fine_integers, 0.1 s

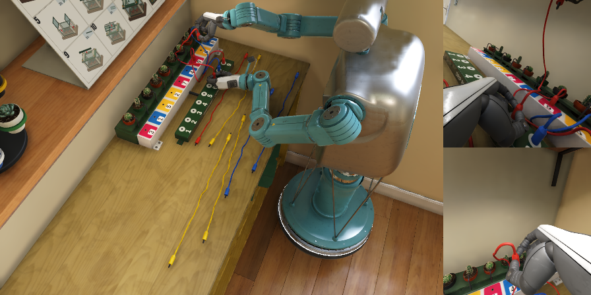R 667 -1 1068, 46 42 -78, 74 -67 7, 2, tips 18 34 106, 19 58 109, 6 45 62. L 638 -58 839, 82 -45 -34, -49 -87 -3, 1, tips 20 -36 105, 19 -58 108, 7 -46 63. Base. Camera 114 1057 2035, 23 -53 -81, -92 -40 0
66744,-52,106806,-25299,-11672,-9297,240,1823,3431,10646,1902,5795,10857,605,4546,6241,63823,-5758,83902,22925,-6315,16180,73,2000,-3594,10502,1889,-5772,10761,660,-4560,6260,0,0,0

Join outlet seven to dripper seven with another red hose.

66852,-95,106778,-25296,-11662,-9277,0,1883,4355,10166,2079,4771,10224,606,4475,6191,63730,-5797,82981,23010,-6279,16014,0,1991,-5259,9525,2235,-3999,9607,663,-4557,6269,-21,25,0
